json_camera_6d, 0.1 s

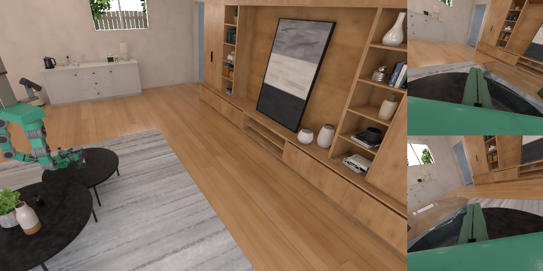R -1358 176 2550, 44 -49 75, 90 23 -38, 0. L -1498 144 2601, 36 -51 78, 93 18 -31, 0. Base. Camera 2021, 0 -86 -50
{"right": {"position": [-1.358, 0.176, 2.550], "rotation": [-0.011, -0.841, -0.541, 0.897, 0.231, -0.378], "gripper": 0.000}, "left": {"position": [-1.498, 0.144, 2.601], "rotation": [-0.021, -0.843, -0.538, 0.933, 0.176, -0.314], "gripper": 0.000}, "base": [0.000, 0.000, 0.000]}

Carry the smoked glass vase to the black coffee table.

{"right": {"position": [-1.355, 0.177, 2.549], "rotation": [-0.013, -0.842, -0.540, 0.898, 0.227, -0.376], "gripper": 0.000}, "left": {"position": [-1.499, 0.143, 2.600], "rotation": [-0.018, -0.843, -0.538, 0.931, 0.182, -0.316], "gripper": 0.000}, "base": [0.000, 0.000, 0.000]}
